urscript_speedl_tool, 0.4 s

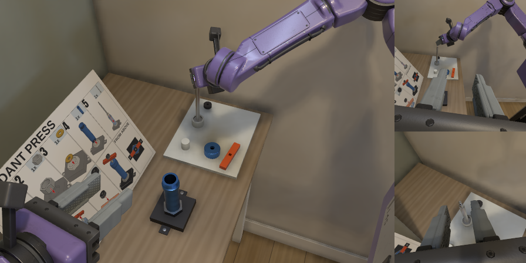R 8 646 772, -25 67 70, 94 0 34, 34. L -121 431 277, 46 31 84, 88 0 -48, 42. Base. Camera 871, 0 74 67, 100 1 0

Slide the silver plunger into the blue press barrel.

speedl(in_tool([-0.035, -0.002, 0.119, 0.00, 0.00, 0.00]), a=5) # right
rq_move(162) # right
speedl(in_tool([0.000, 0.000, 0.000, 0.00, 0.00, 0.00]), a=5) # left
rq_move(142) # left
set_base([0.000, 0.000, 0.000])
